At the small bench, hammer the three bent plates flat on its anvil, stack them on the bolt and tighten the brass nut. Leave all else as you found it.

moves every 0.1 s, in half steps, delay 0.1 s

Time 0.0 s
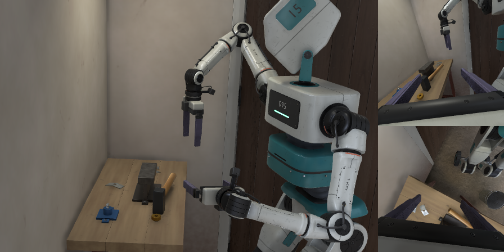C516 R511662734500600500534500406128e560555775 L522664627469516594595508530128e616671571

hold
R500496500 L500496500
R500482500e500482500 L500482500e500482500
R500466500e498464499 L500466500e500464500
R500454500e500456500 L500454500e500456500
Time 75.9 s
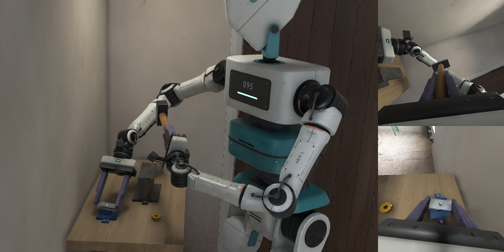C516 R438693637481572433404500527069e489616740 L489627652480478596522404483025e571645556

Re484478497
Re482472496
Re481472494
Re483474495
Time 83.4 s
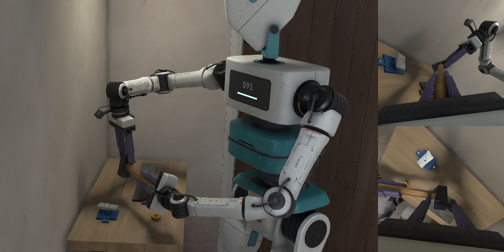C516 R452665675514599507447502585043e480602736 L468669647448501586533408521025e573651566

hold
hold
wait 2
L504492501500500500535
hold
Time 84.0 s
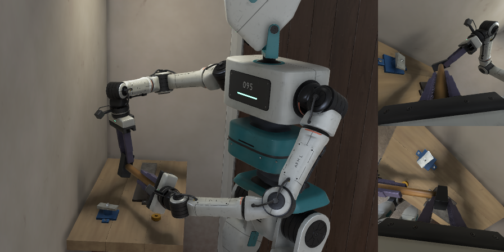C516 R452665675514599507447502585038e480602736 L468668647448501586533408522025e573651566

hold
hold
hold
hold
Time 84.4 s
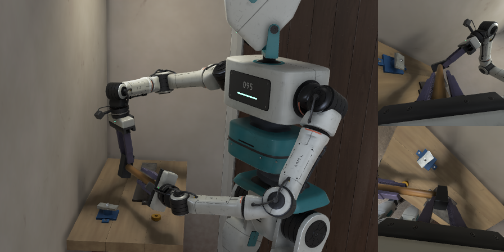C516 R452666676514599507447501585038e480603736 L468667647448502586533408522055e573651565

hold
hold
R501490498499494502500
R501490498504480506500
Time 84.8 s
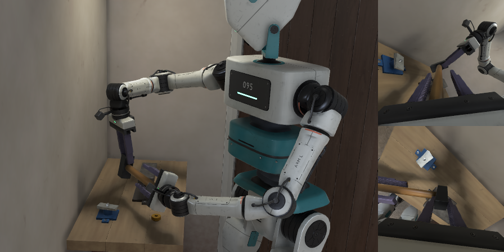C516 R452666675514599508447501585038e480602736 L468667647448501586533408522060e573651566

R501488498508470507500
R501486498507466504500
R500486500506464502500
R500486500504464501500
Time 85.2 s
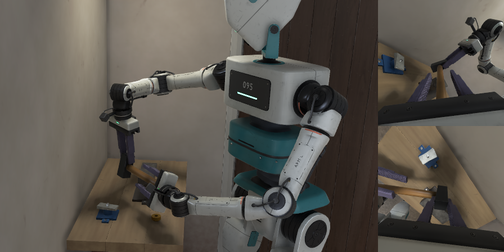C516 R452665675507599516429494570038e478603733 L468668647448501586533408522060e573651566

R500486500503464499500
R500484500503464499500
R500484500503464499500
R498484499501464496500
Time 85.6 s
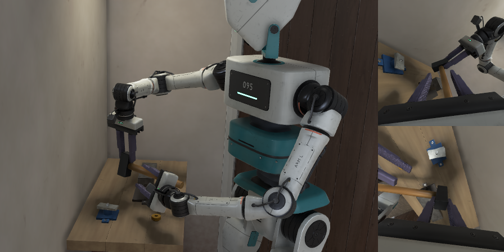C516 R452664676502598520412492547038e477603732 L468668647448501586533408522060e573651566

R498484499501464496500 L500496479504500499500
R498478499503466499500 L502488440511496497500
R500480500503466499500 L505484407518494497500
R501484498501464496500 L506482397520494498500
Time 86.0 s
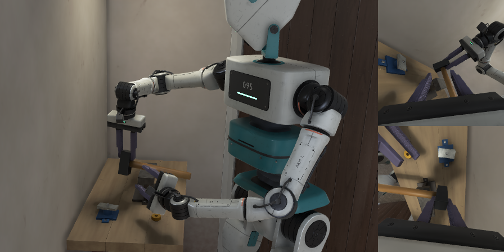C516 R451661676498598522402493521038e477602732 L468666638447497584531407517060e576651562

R500490500503464497500 L504482396520494498500
R498490499503464499500 L503480398520494498500
R499490497503464499500 L503482398520494498500
R499490497503466497500 L505482399520494498500
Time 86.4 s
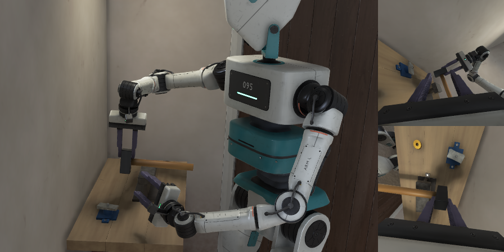C516 R451661676493597522400495492038e477601733 L469662615443486581529404504060e581650557

R501492498505466497500 L503486417515496499500
R501492498504464499500 L503492459
R501492498502464501500
R500490500502464501500
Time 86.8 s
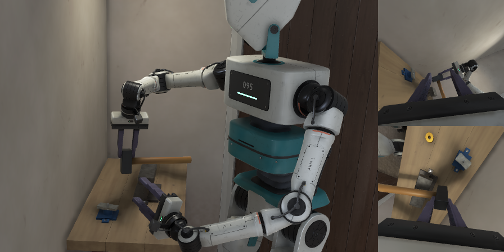C516 R450661675488597523405496468038e477601733 L470660601441480578528404497060e581649555

R503492499504464499500
R504492495504464501500
R515490486504464501500
R536490472504466501500
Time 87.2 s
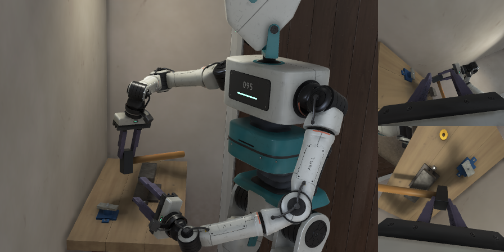C516 R450661675480596520420496440038e478600735 L470660602441480578528404497060e581649555

R556492455504466501500
R570492447502464501500
R574494446502464501500e479512460
R574496446504464501500e472502451
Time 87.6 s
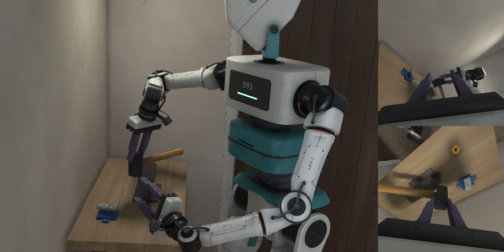C516 R463661665474595515440496420038e475603728 L470660602441480578528404497060e581649555

R572502445504464499500e468492437
R568514446504464499500e468486431
R558534456506464500500e476502438
R541558471506464502500e491522462
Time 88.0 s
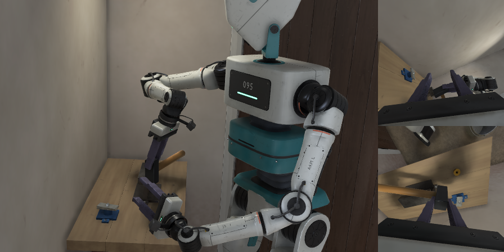C516 R477663655470595511461498408038e470602718 L470660602441480578528404497060e581649555

R524566485504470501500e503530484
R510554495503482499500e507524498
R503538499503492499500e506516502
R500526500e503510497
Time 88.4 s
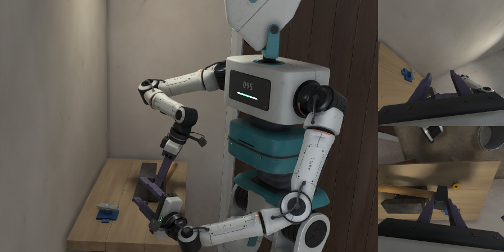C516 R482679651467594506483500402038e471608713 L470660602441480578528404497060e581649555

R502520501e503510497
R502516501e503510499
R504516501e501508496
R502518501e501508496
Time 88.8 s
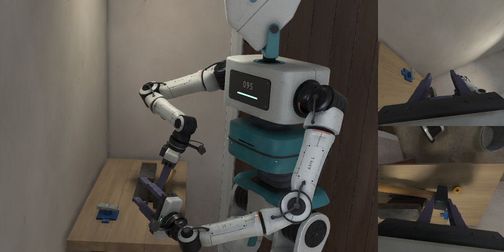C516 R482685651467594506483500401038e471611713 L470660602441480578528404497060e581649555

R503512499e501506496
R502502501e499500496
hold
hold
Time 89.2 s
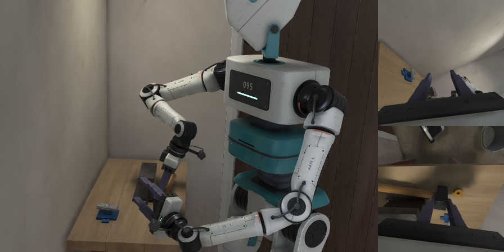C516 R482688651467594506483500401038e472612713 L470660602441480578528404497060e581649555

hold
hold
L500502500
R502492501501500503500 L500506500
hold
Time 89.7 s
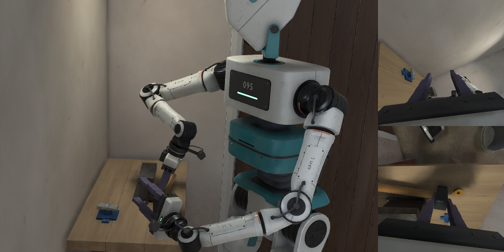C516 R482688651467594506483500401038e472612713 L470661602441480578528404497060e581649555

hold
hold
R500500500500500500518
hold
hold
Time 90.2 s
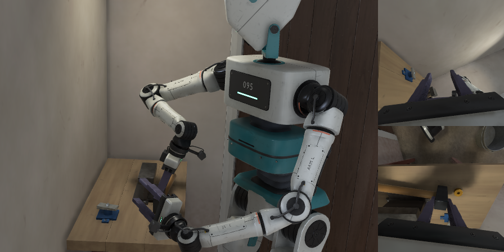C516 R482688651466594506483500401038e472612713 L470661602441480578528404497060e581649555

hold
hold
hold
R501482503501498498500
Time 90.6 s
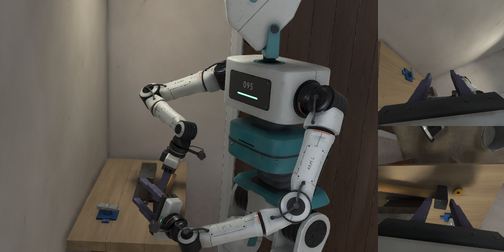C516 R482688651466594506483500401056e472612713 L470661602441480578528404497060e581649555

R502446501503492497500
R501432496504484495500
R501444492507474490500
R500462485510466489500
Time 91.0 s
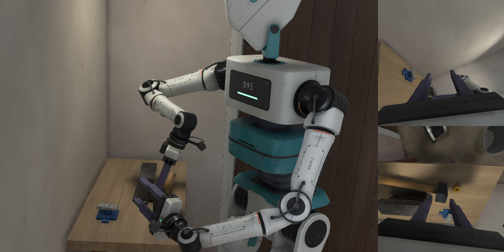C516 R482678650469595505492503400056e470605714 L470661602441480578528404497060e581649555

R498474474508464488500
R496482465508466488500
R495492463508466488500
R494504460506464487500
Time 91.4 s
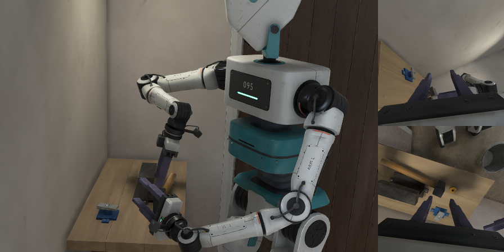C516 R482672644476597504519509402056e467602709 L470661602441480578528404497060e581649555

R495514465504464489500
R497524470504464489500
R498532479504464489500
R500538485503464490500
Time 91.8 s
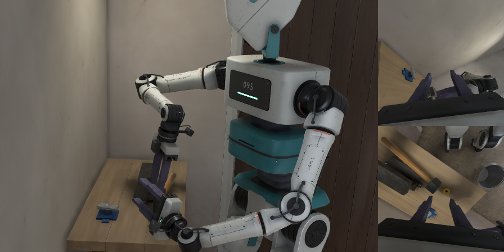C516 R481676637485599503546510412056e467602705 L470661602441480578528404497060e581649555

R503540490501464490500
R502542494501464490500
R501542498501464490500
R503540499499464489500
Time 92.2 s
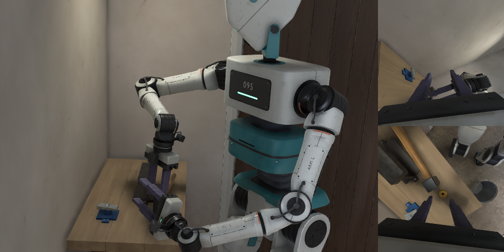C516 R481685635492600501569507428056e467605705 L470661602441480578528404497060e581649555

R504540501499464489500
R504544501501470492500
R500550500499480496500
R500542500499490497500
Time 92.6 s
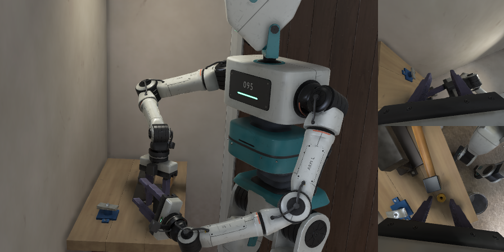C516 R482695635499600500585501447056e468608705 L470661602441480578528404497060e581649555

R500520500
hold
hold
hold
hold
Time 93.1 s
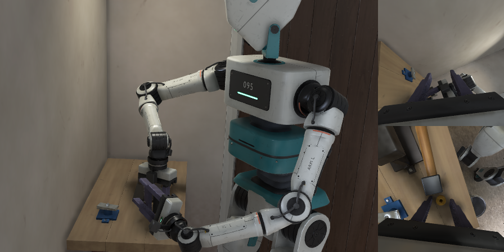C516 R482699635500600500586500449056e469609705 L470661602441480578528404497060e581649555

R500514500
R501528498500500500468
R501520498
R500506500
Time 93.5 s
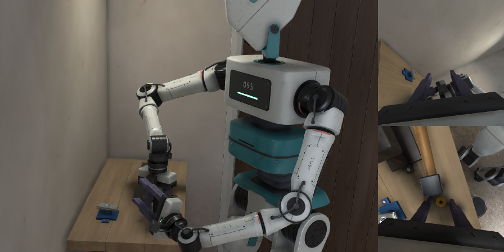C516 R482703635500600500586500449056e469610705 L470661602441480578528404497060e581649555

hold
hold
hold
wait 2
R500456500
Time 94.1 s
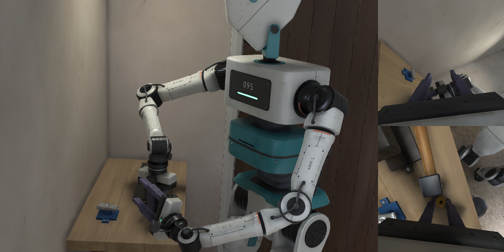C516 R482703635500600500586500449033e469611705 L470661602441480578528404497060e581649555

R498410499
R489394501
R476402503
R448424506
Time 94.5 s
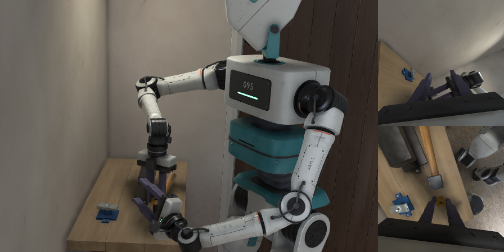C516 R480682635500600499586500449033e467601708 L470661602441480578528404497060e581649555

R421448510
R406472512
R400490512
R395502513
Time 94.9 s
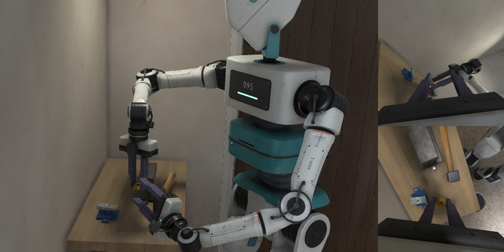C516 R460675637501600500586499449033e467597711 L470661602441480578528404497060e581649555

R397510513
R412532512e497504484
R432556508e498514480
R461566504
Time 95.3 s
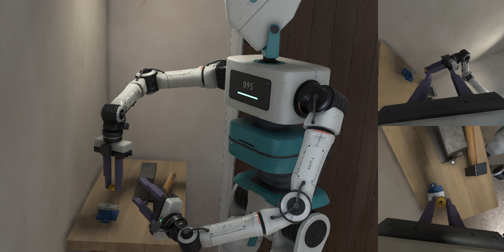C516 R442680639501600500586499449033e467597709 L470661602441480578528404497060e581649555

R487560502
R502536501
hold
hold
